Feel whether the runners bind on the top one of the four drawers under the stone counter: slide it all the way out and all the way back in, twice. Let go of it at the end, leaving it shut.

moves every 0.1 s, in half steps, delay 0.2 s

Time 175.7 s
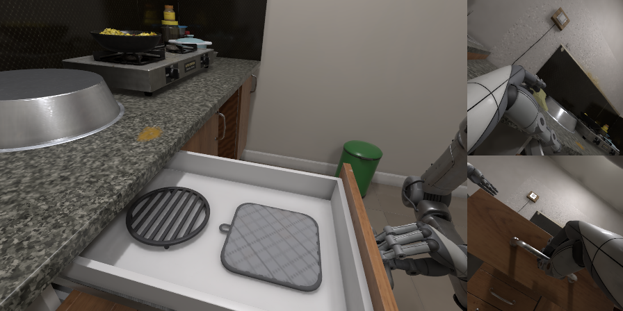C530 R576591325412545513455411506000t518548632i524557635m507548632r489552631e657608399 L475535250491502600594535508104t509510633i525388635m507387635r489387631e572599189

R449492514t505537478
R419492521t505537478m499495497e442508507
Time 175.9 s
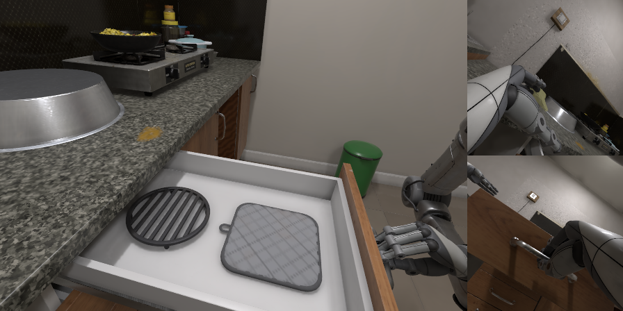C530 R576591325412545513455411506000t518548633i524556635m507548632r489551631e657608399 L475535250491502600593535508104t509510633i525388635m507387635r489387631e572599189

R401492525t505537478e426506508
R392492528t505537478e421504511
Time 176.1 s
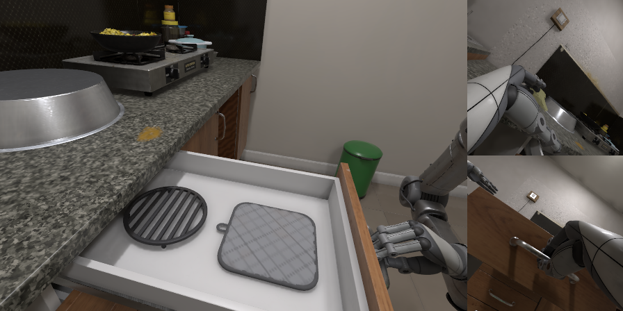C530 R572591326411545513456410506000t518548632i524556635m507547632r489547629e654608400 L476535250491502600593535508104t509510633i525388635m507387635r489387631e572599189

R390492528t505537478e421500511
R391490526t505537478e421496511
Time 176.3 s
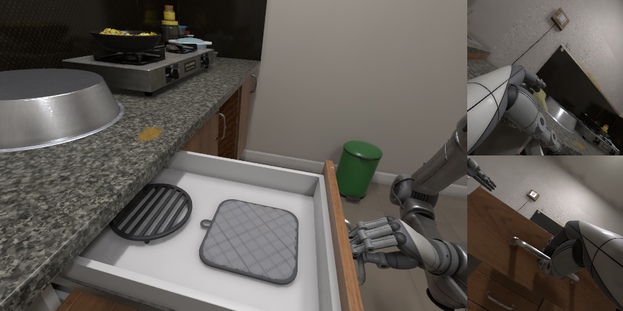C530 R564591328411544513456410506000t518548632i524556635m507547632r489546629e647609401 L475535250491502600594535508104t509510633i525388635m507387635r489387631e572599189

R390490528t505537478e422492510
R391490526t505537478e422488510
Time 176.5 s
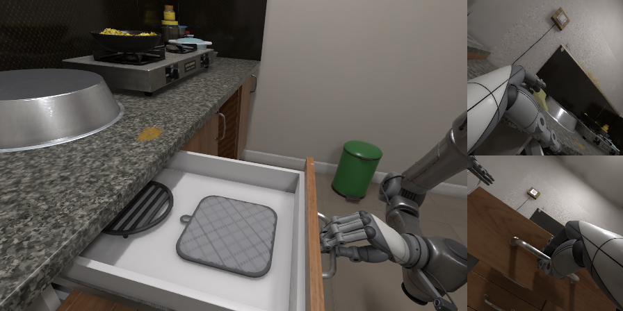C530 R550591331411544513456410506000t518548632i524556635m507547632r489546629e639609403 L475535250491502600594535508104t509510633i525388635m507387635r489387631e572599189

R392492528t505537478e424486508
R392490528t505537478e425484507
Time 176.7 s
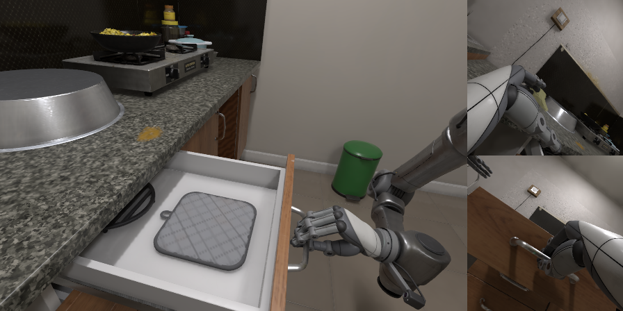C530 R538591334411544513456410506000t518548632i524556635m507547632r489546628e631608404 L475535250491502600594535508104t509510633i525388635m507387635r489387631e572599189

R391490526t505537478e426482505
R391490526t505537478e426478503
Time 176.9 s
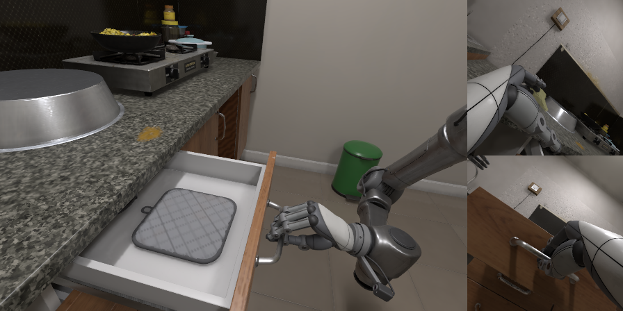C530 R527591337411544513456410506000t518548632i524556635m507547632r489546629e623606405 L475535250491502600594535508104t509510633i525388635m507387635r489387631e572599189

R392490528t505537478e428478501
R394490526t505537478e429476500
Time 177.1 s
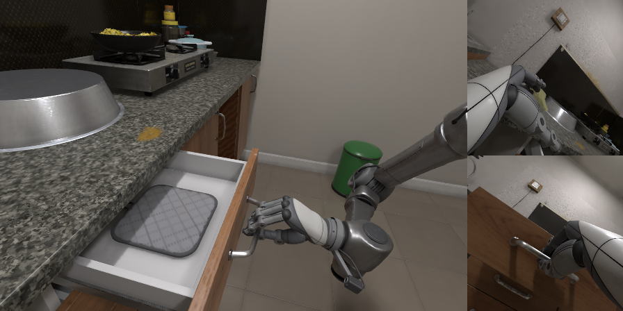C530 R515591340411544513456410506000t518548632i524556635m507547632r489546628e616605406 L475535250491502600594535508104t509510633i525388635m507387635r489387631e572599189

R394490526t505537478e429474497
R392490528t505537478e429472494
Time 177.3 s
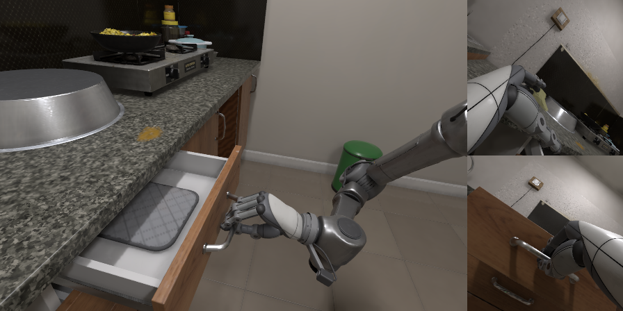C530 R503591343411544513456410506000t518548632i524556635m507547632r489546628e608602406 L475535250491502600594535508104t509510633i525388635m507387635r489387631e572599189

R392490528t505537478e429472491
R395490525t505537478e431470490
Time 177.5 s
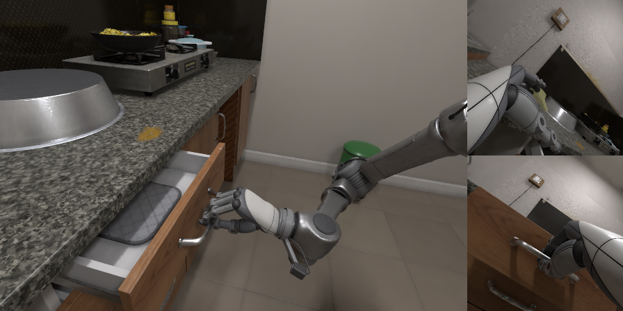C530 R492591345411544513456410506000t518548632i524556635m507547632r489546628e601600406 L475535250491502600594535508104t509510633i525388635m507387635r489387631e572599189

R402490524t505537478e434470487
R416490521t505537478e445472487
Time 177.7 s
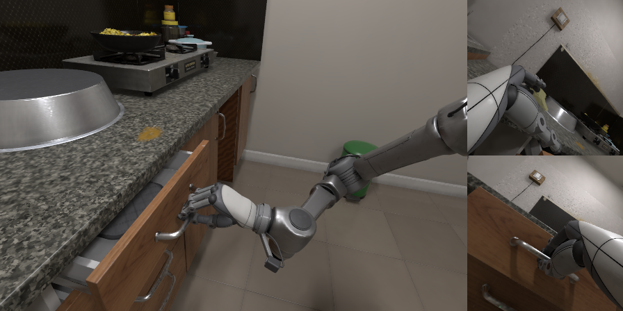C530 R480591348411544513456410506000t518548632i524556635m507547632r489546628e595597405 L475535250491502600594535508104t509510633i525388635m507387635r489387631e572599189

R435490517t505537478e456478487
R460490511t505537478e470484490
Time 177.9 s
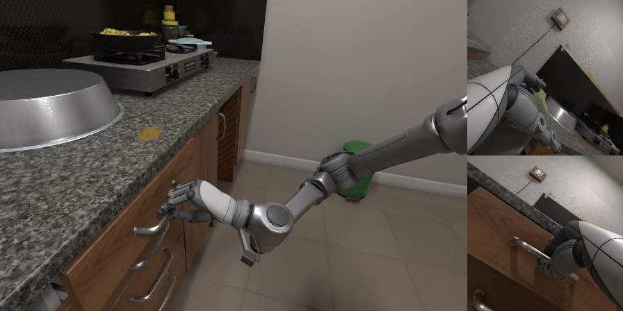C530 R470591351411544513456410506000t518548632i524556635m507547632r489546628e588594404 L475535250491502600594535508104t509510633i525388635m507387635r489387631e572599189

R480490506t505537478e480490494
R497490503t505537478
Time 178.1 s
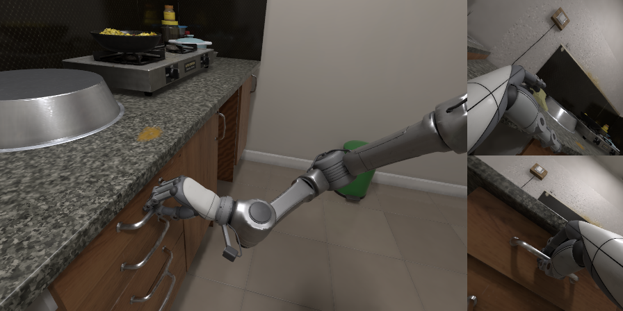C530 R462591353411544513456410506000t518548632i524556635m507547632r489547629e583592403 L475535250491502600594534508104t509510633i525388635m507387635r489387631e572599189

R500490503t505537478
R507490501t505537478
